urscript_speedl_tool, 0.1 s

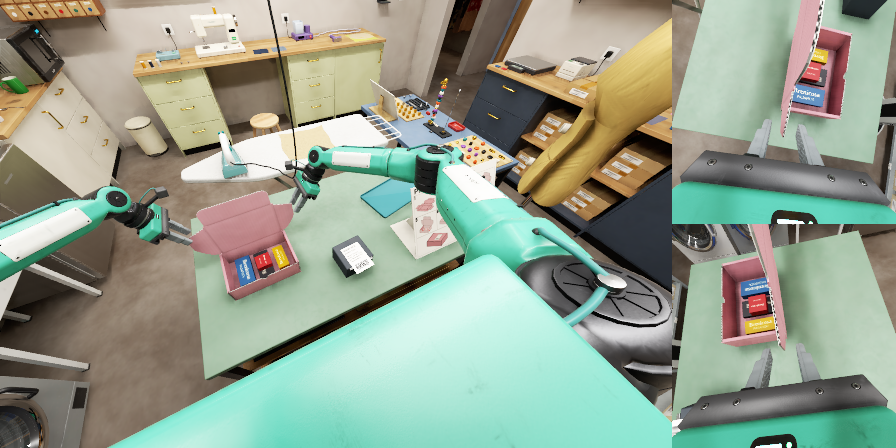R -153 622 575, -51 81 -28, -46 2 89, 35. L -477 588 409, 38 91 17, 46 -3 -89, 36. Base. Head -25 52. Camera 808, 0 79 62, 100 0 0

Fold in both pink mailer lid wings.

speedl(in_tool([-0.003, 0.003, 0.091, 0.00, 0.01, 0.04]), a=5) # right
rq_move(200) # right
speedl(in_tool([0.001, -0.003, 0.092, 0.01, 0.01, -0.05]), a=5) # left
rq_move(204) # left
set_base([0.000, 0.000, 0.00])
set_head([0.00, 0.00])
